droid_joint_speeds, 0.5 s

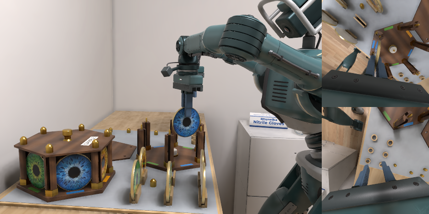R joints 125 65 -109 114 -71 96 -68, 389 -292 205, -1 0 -100, 90 44 0, 36. L joints 114 25 -100 102 -69 87 -80, 418 62 192, 0 0 -100, 44 -90 0, 6. Torso joints 362. Base. Camera 467 1045 373, 3 -99 -17, -100 -4 1

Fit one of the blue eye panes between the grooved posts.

[0.00, 0.00, 0.00, 0.00, 0.00, 0.00, 0.00, 0.67, -0.07, 0.00, -0.04, 0.03, -0.08, -0.07, 0.02, 1.00, 0.000, 0.000, 0.000, 0.000]
